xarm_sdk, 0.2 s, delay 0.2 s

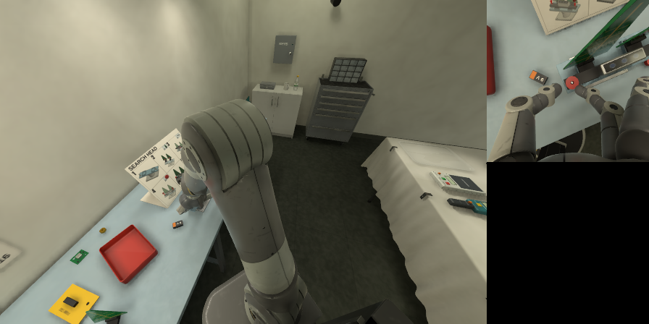R 550 105 111, 40 13 -91, 31 -95 0, 23, tips 0 -23 176, 30 122 160, 0 23 178, -30 124 157. Camera 12 114 793, 66 -38 -65, -49 -87 0
arm.set_servo_cartesian([550.4, 104.9, 111.4, 179.8, -25.0, 18.1])
arm.set_gripper_position(131)
arm.move_thumb(0.0, -23.4, 175.6)
arm.move_index(30.3, 121.9, 159.5)
arm.move_middle(0.0, 23.4, 177.8)
arm.move_ring(-30.3, 124.3, 156.8)

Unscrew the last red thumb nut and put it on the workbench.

arm.set_servo_cartesian([584.3, 101.1, 112.5, 179.9, -25.1, 18.6])
arm.set_gripper_position(108)
arm.move_thumb(0.0, -23.6, 175.6)
arm.move_index(30.3, 125.7, 155.8)
arm.move_middle(0.0, 18.7, 177.6)
arm.move_ring(-30.3, 124.5, 156.6)
